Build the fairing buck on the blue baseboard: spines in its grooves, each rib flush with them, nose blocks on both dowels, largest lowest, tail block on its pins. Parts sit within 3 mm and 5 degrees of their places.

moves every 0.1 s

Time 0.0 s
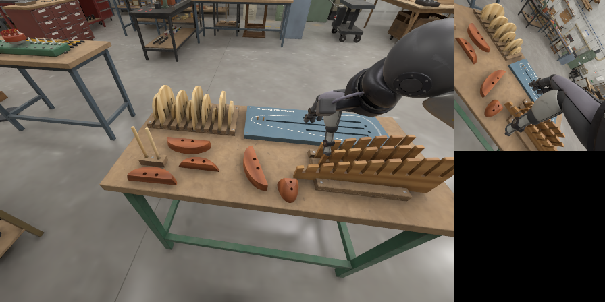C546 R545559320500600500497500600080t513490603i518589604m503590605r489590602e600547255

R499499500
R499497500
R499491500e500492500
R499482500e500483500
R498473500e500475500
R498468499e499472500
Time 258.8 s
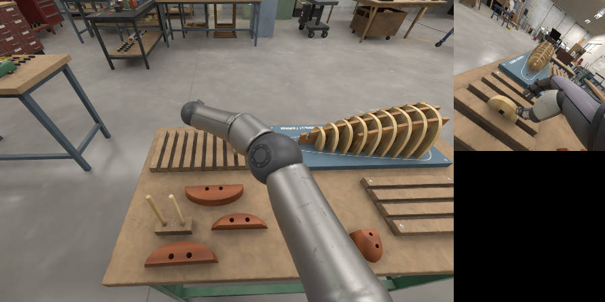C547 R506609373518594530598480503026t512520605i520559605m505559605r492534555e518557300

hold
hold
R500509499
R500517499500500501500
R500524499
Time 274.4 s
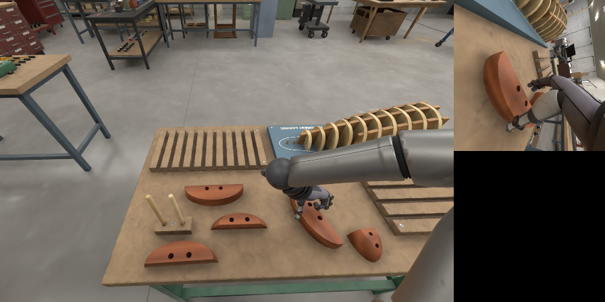C547 R558622308518594471593493535078t513493604i520584605m506585605r492534555e575534279

R499521499e496510511
R499512499
hold
R499501500
Rt500504500i500495500m500495500
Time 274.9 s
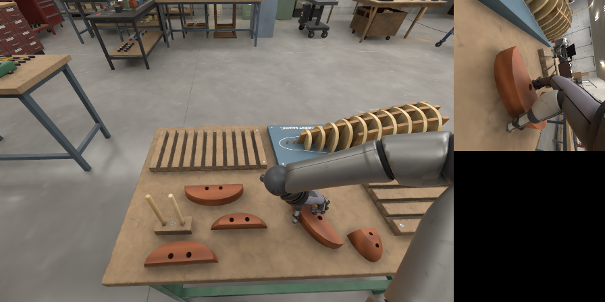C546 R558627308518594471593493535078t513493604i520584605m506585605r492534555e574537282

Rt500505500i500494500m500494500
Ri500494500m500494500
Rt500504499i500494500m500494500
Rt500504500i500494500m500495500
Rt500505500i500494500m500495500
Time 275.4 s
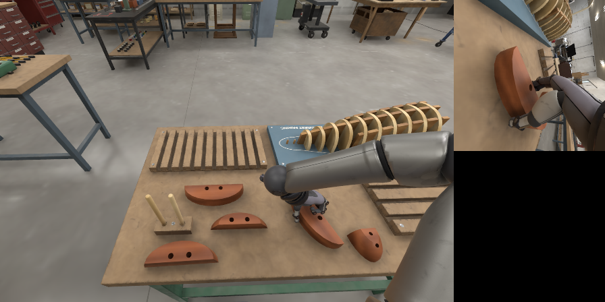C546 R558627309518594471593493535062t513501604i520575605m505576605r492534555e574537282

Rt500506500i500494500m500495500
Rt500505500i500494500m500495500
Rt500505500i500499500m500495500
Rt500501500i500499500m500500501
Rt500508500i500496500m500498500r500500499
Rt500515500i499492500m500494499r500500497
Rt501519499i499490500m500491499
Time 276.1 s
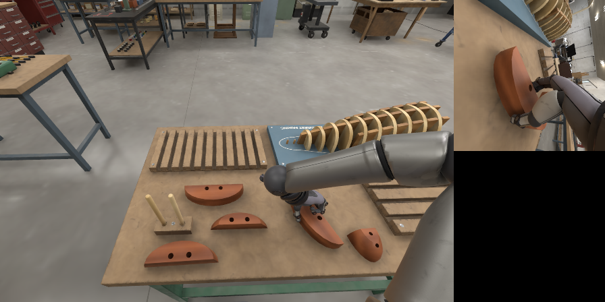C546 R558627309518594471593493535053t513505604i520571605m506571605r492534554e574537282

Rm500492499
Rt501518498i499490499m499491498r500500498
Rr500500498
Rr500500498
hold
Rt501519498r500500498
R499494499
R499484500
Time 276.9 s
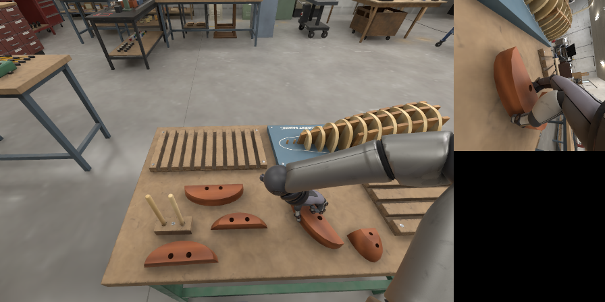C547 R558627308518594471593493535052t513506604i519570605m505570605r492534549e574537282

R496478503500495499500r500501498
R492478509500489499500
R488481515500482499500e498492495
R486483519500479500500
R486484520500477500500m500492499r499501499
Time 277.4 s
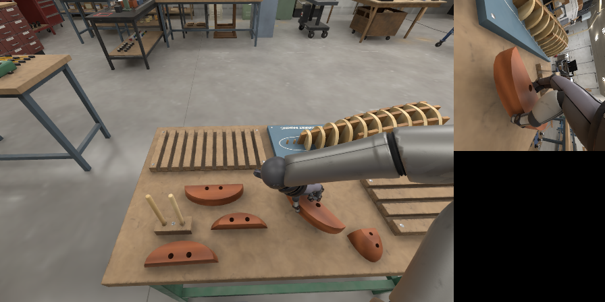C547 R555618314524594475584493553052t513506604i519570605m505570605r492535547e574532279

R486484520500476500500
R485484520501476500500
R485484520500476500500
R485484520500476500500
R485484520500476500500e505497493
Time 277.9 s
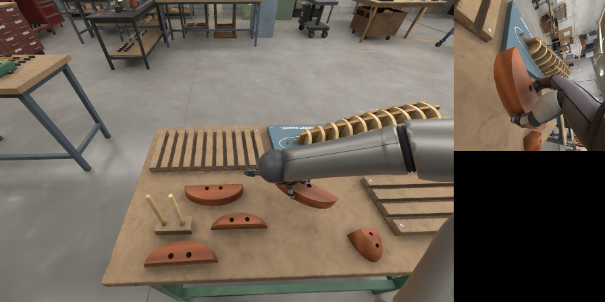C547 R549612323531594485560493580052t513506604i520570605m505571605r491536547e573529276

R485484519500476500500
R485484519501476500500
R486484519501476500500
R485484520500476500500
R486484520500476500500
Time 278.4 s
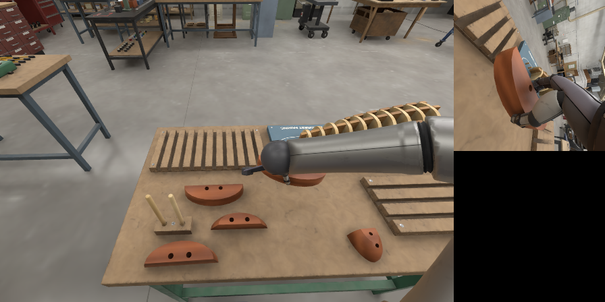C546 R543606332535594497528493596052t513506604i520570605m505571605r491536547e575528273

R486484520500476500500
R486484520500476500500e511504494
R486484520500476500500
R486484520501476500500
R486484519501476500500
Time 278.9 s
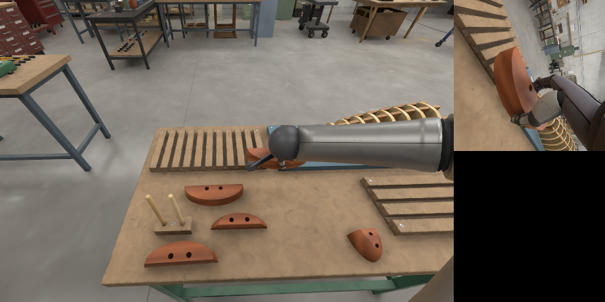C547 R537600341533594509492493599052t513506604i520570605m505571605r491536547e579529271

R486483519501476500500
R486484519500476500500
R486484520500476500500
R486484520500476500500
R486484520500476500500
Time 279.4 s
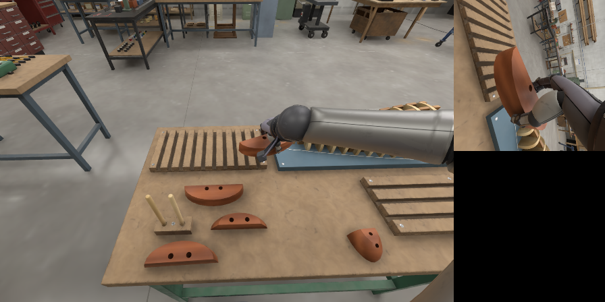C547 R532593350528594520458493590052t513506604i520570605m505571605r491536547e581531270

R487483520500476500500e504510506
R487484520500476500500
R487484520501476501500
R487484520501476501500
R487484520501476500500
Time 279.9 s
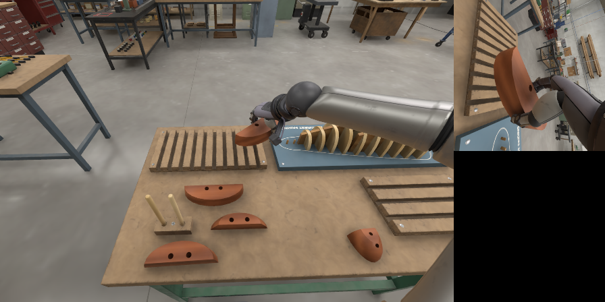C547 R526587360518594529429493570052t513506604i520570605m505571605r491536547e582535274

R487484520500476500500
R487484520500476500500
R487484520500475500500
R487484520501475500500
R486484520501475500500
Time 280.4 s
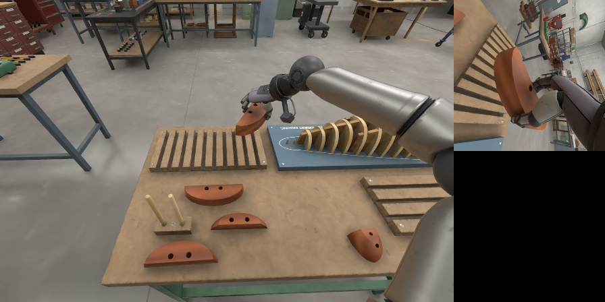C547 R520580369507594533409493540052t513506604i520570605m505571605r491536547e578543283

R486484521501476500500
R486484521501476499500
R487483521501476499500
R488484519501477500500
R489486517501480500500
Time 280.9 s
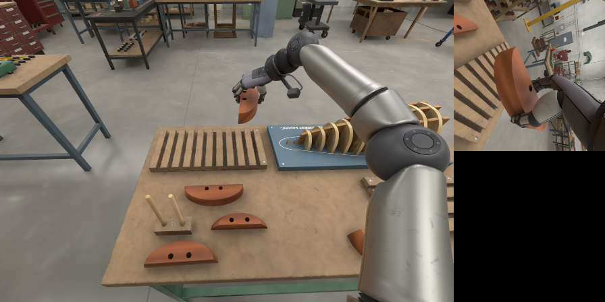C547 R515574378495594534400493506052t513506604i520570605m505571605r491536547e564548295

R492490511501485500500
R495494505
R498496501500497500500
hold
R500498499
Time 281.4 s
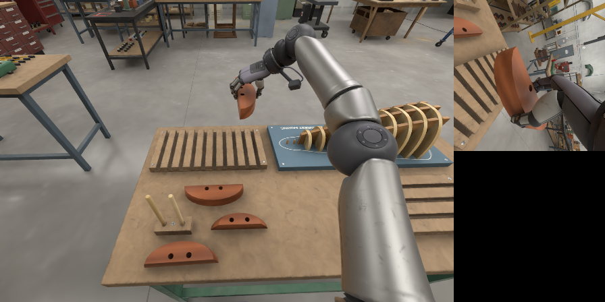C547 R513572380492594533400493496052t513506604i520570605m505571605r491536547e551550299

hold
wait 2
R499498498
R499498497
hold
hold
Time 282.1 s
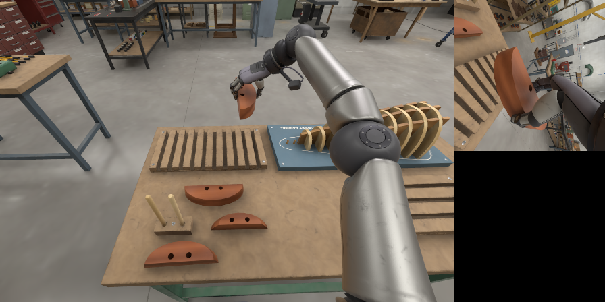C547 R513572380492594533400493496052t513506604i520570605m505571605r491536547e552550299

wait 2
Rt500519498i500490499
B500497500
B500491500
B500485500
B500479500
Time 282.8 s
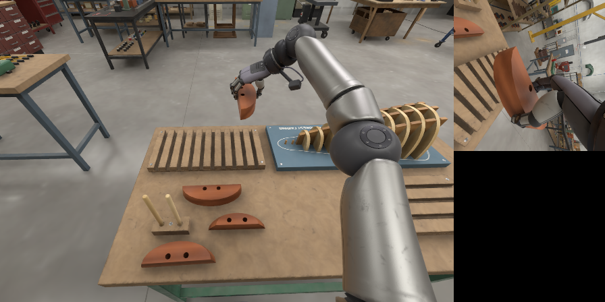C547 R513572380492594533400493496052t512506604i520570605m505571605r491536547e553550299

B499472500
B499466500
B499461500
B500456500
B500451500
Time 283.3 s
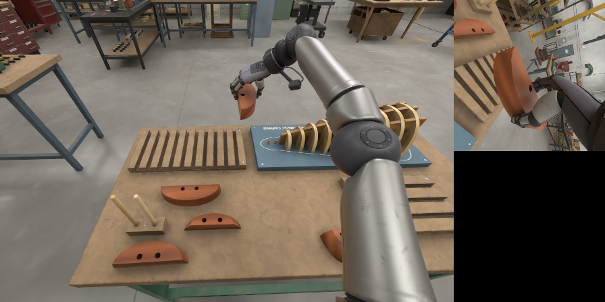C547 R513572380492594533400493496052t512506604i520570605m505571605r491536547e552550299

B499446500
B499442499
R501498498 B499438499
B499435500
B499432500
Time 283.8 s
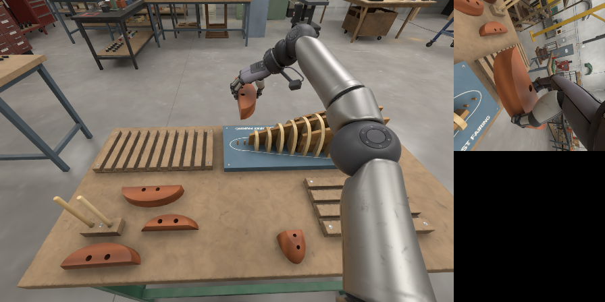C547 R513572380492594533400493496052t512506604i520570605m505571605r491536547e552550299

B499430500
B499428500
Rt502519498 B499426500
B499425499
B499425499
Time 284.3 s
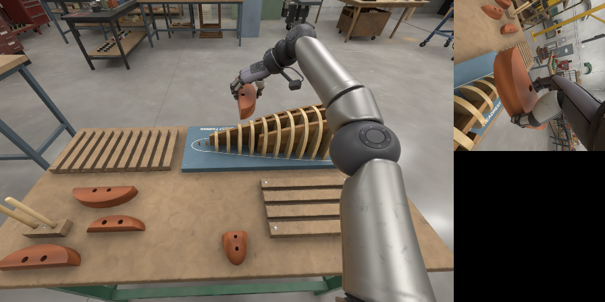C547 R513572380492594533400493496052t512506604i520570605m505571605r491536547e552550299

B499425500
B499426500
B499427500
B499429500
B499432500
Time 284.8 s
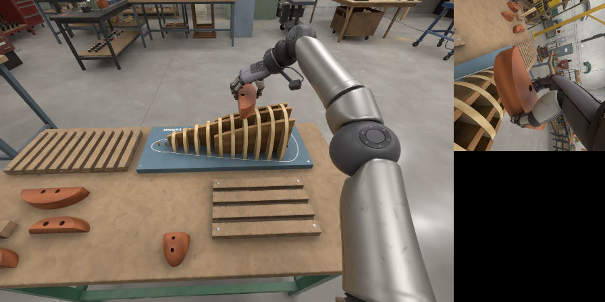C547 R513572380492594533400493496052t513506604i520570605m505571605r491536547e552550299

B499435500
B499438499
B499441499
B499446500
B499450500
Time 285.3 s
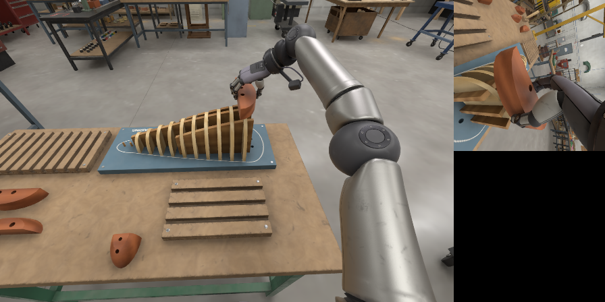C547 R513572380492594533400493496052t513506604i520570605m505571605r491536547e551550299

B499455500
B499460500
B500466500
B500472500
B500478500
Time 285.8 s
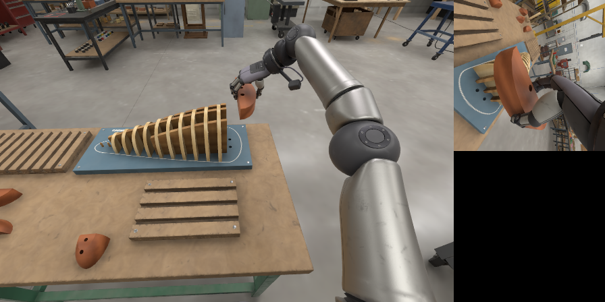C547 R513572380492594533400493496052t513506604i520570605m505571605r491536547e551550299

B499485500
B500491500
hold
hold
hold
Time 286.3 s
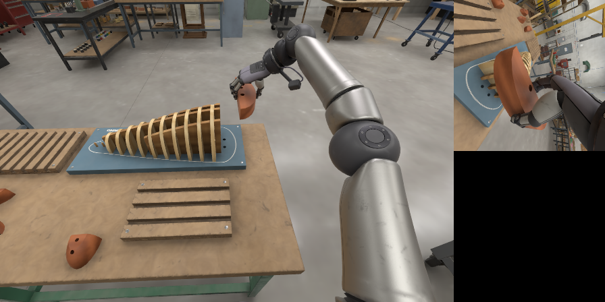C547 R513572380492594533400493496052t513506604i520570605m505571605r491536547e551550299

hold
hold
R499511499
R497525500
R496538501
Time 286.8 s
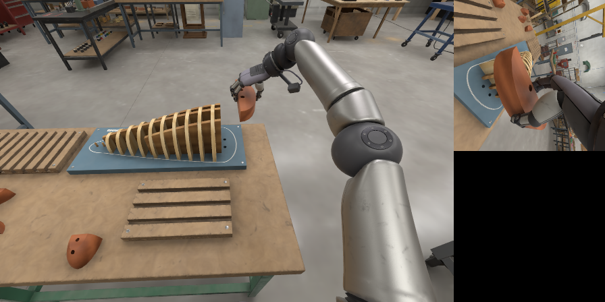C547 R513576381492594533400493496052t513506604i520570605m505571605r491536547e554552299

R496543501
R495545501
R495546501
R495546501501500499500
R496546501
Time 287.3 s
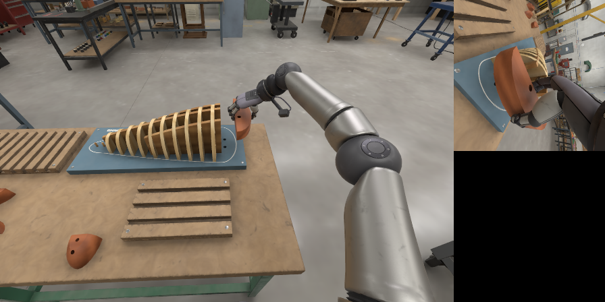C547 R512595382492594533400493496052t513506604i520570605m505571605r491536547e558559300

R496546501
R496546501
R496543501
R496537501
R497524500
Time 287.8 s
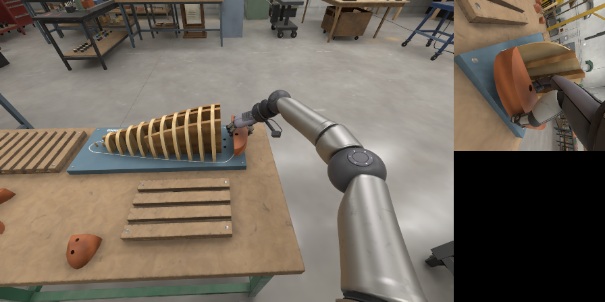C547 R510615383493594534400494496052t513506604i520570605m505571605r491536547e558568301

R498511499
hold
hold
hold
R499502499501501500500
R498505500
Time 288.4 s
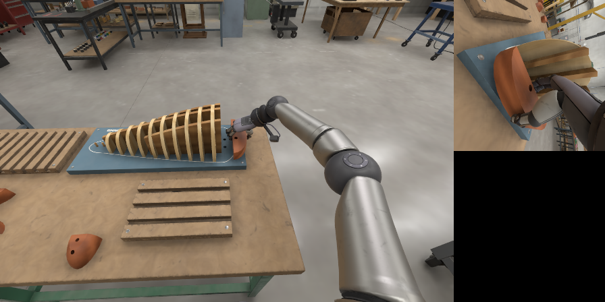C547 R510619383493594534400494496052t513506604i520570605m505571605r491536547e558569301

R498507499
R498506499500501500500t501514500i499493500m500493499
R499504499t500505500i500497500m500498500
Rt500499500i500501500m500501500
Rt500498500i500502500m500502500
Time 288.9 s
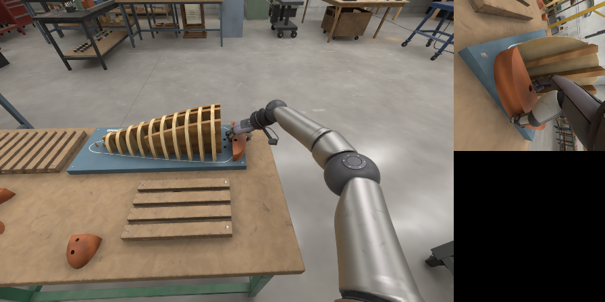C547 R510621383493594534400493498054t513505605i520571605m505571605r491536547e558571301

Rt500497500i500503500m500503500
Rt500496500i500504500m500504500
Rt500495500i500507500m500507500r500499504
Rt500497500
Rr500500505
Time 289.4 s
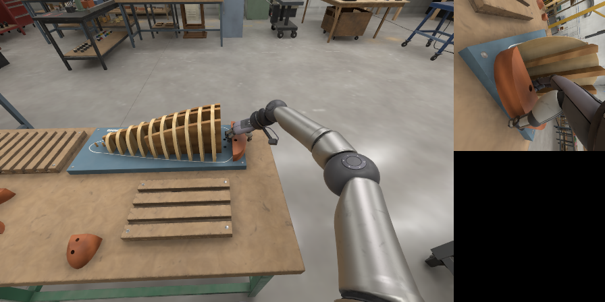C547 R510621383493594534400493498067t513499605i520579605m505579605r491535550e558571301

Rm500501500r501499505
hold
Rr501499503
hold
Rr500500501
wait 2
R499487499e502498499
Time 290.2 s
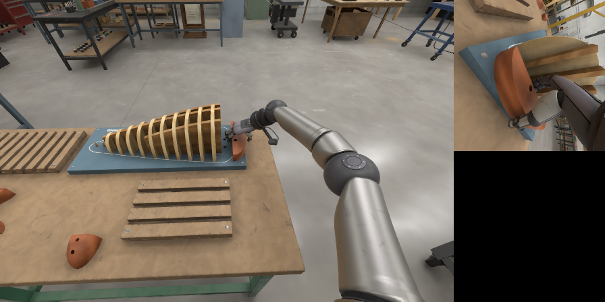C547 R510621383493594534400494498068t513499605i520579605m505580605r492534555e558571301

R499475498t500496500i500504500m500504500
R499467496500498499500
R499468493499495497500
R499477486498489495500
R499488479497484493500
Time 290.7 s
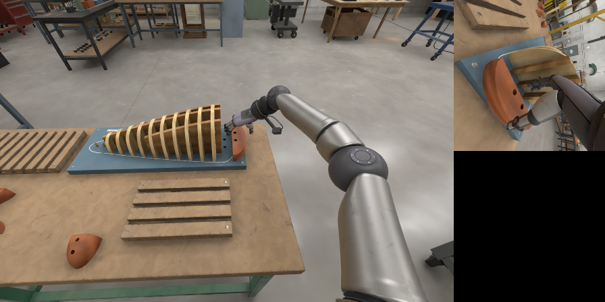C547 R510610380494594532401497490076t513495605i520583605m505583605r492534555e558566301

R499496473496480492500
R500498471496479491500
R500498471496478490500
R499499471496478490500
R499499471495478490500
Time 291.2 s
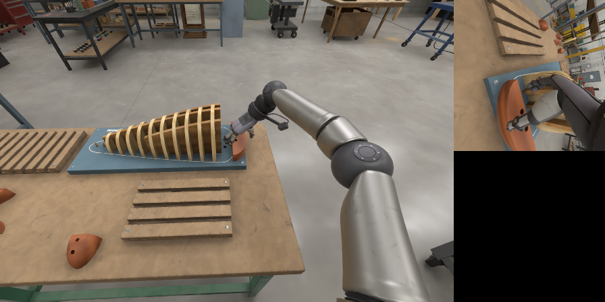C547 R510610368498597526409509459076t513495605i520583605m505583605r492534555e558562301

R499499470495478491500
R499499470495478491500
R499499471496478491500
R499499471496478490500
R499499471495478490500
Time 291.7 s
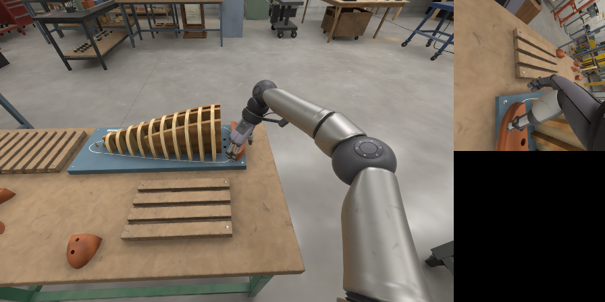C547 R510610356504598520429517431076t513495605i520583605m505583605r492534555e557559300

R499498471495479490500e498496499
R499499471495479491500
R499499471496479491500
R499499471496478491500
R499499470495478490500
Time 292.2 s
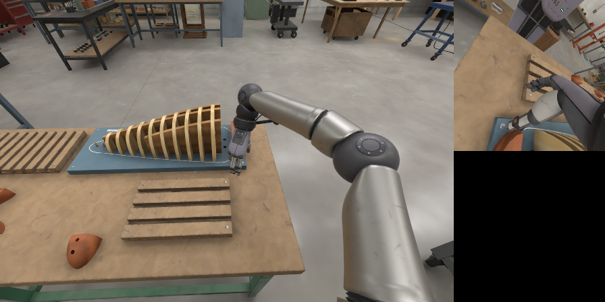C547 R511610343512598516457520412076t513495605i520583605m505583605r492534555e556557300

R499499470495478490500
R499500470495479490500
R499499471496478491500
R499499471496478491500
R499501472496479491500
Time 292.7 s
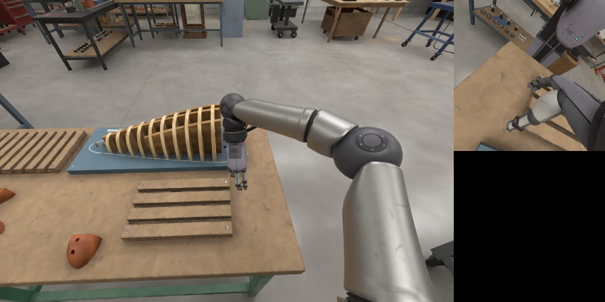C547 R511610331521597515491517402076t513495605i520583605m505583605r492534555e555553300

R499507476496483493500e493492499
R499513483497489495500
R500512491498494497500
R500506496
hold
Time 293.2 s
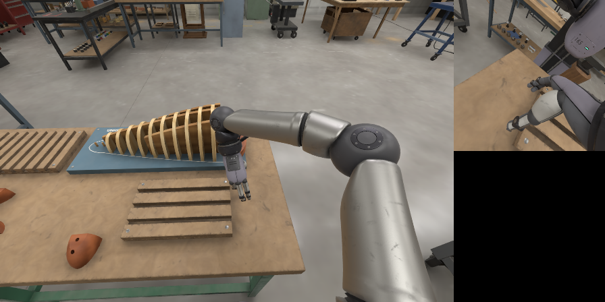C547 R511613326525596515506514401076t513495605i520583605m505583605r492534555e553552300

hold
hold
B500503500
B500508500
R498499499 B500514500
B500519500
